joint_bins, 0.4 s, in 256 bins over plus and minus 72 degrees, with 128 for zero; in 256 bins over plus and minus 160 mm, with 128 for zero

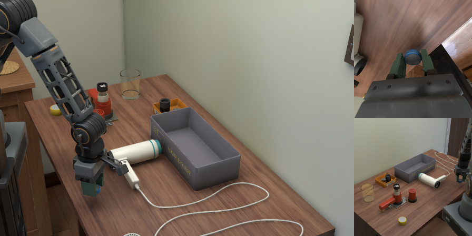R joints 119 28 123 0 30 -6, -121 -329 56, 0 0 -100, -92 39 0, 38. Torso joints 522. Base. Camera -1198 -422 919, 85 -11 -51, -11 -99 3

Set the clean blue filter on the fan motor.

105 112 139 128 133 124 97 128 128 128 128
